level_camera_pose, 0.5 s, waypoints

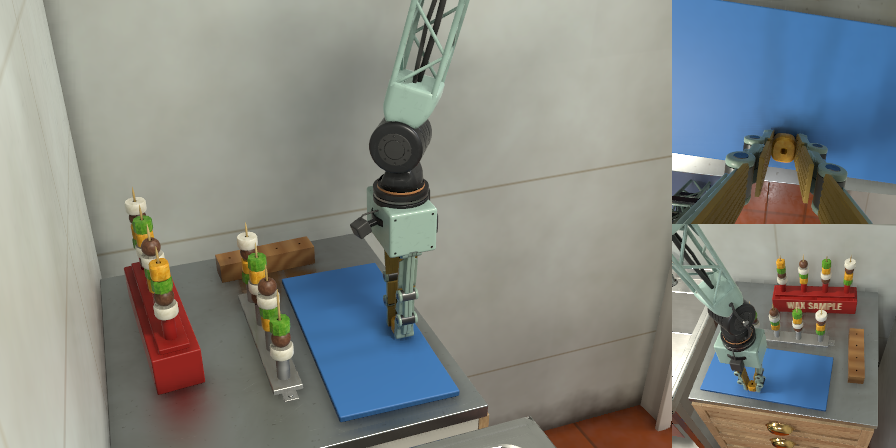R 90 755 1063, 1 100 0, -28 0 96, 28. Camera 1689, -1 47 88, 100 3 0
R523689516501600500472500596028

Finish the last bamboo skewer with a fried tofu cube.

R521679515500600500472500596023
